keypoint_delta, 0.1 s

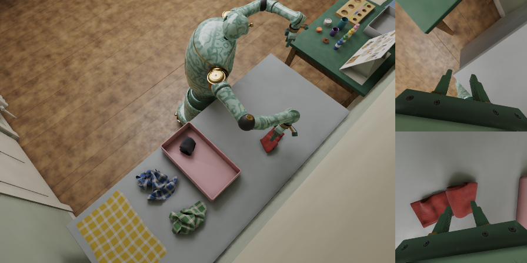R 480 1459 612, -25 93 -26, -66 -36 -66, 44. L 643 1392 1318, -1 100 0, -12 0 -99, 42. Base. Camera 2322, 0 91 41, 100 0 0

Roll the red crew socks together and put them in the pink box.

R484490484524502524519519522 L500500500 B500500500
